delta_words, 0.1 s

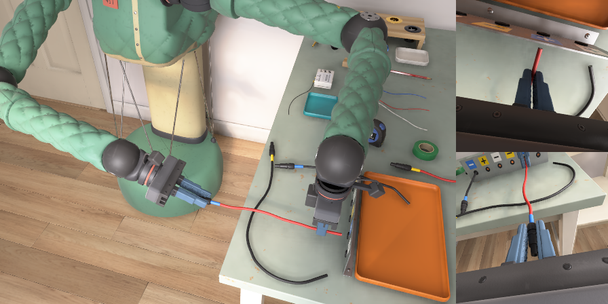R -61 723 611, 89 36 -27, -29 0 -96, 14. L 199 725 529, 0 100 1, -30 1 -95, 5. Camera 761, 0 69 73, 100 1 0

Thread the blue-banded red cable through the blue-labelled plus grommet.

R right 5 tipaway 0 close 14 L right 4 up 1 near 1 tipaway 0 close 5
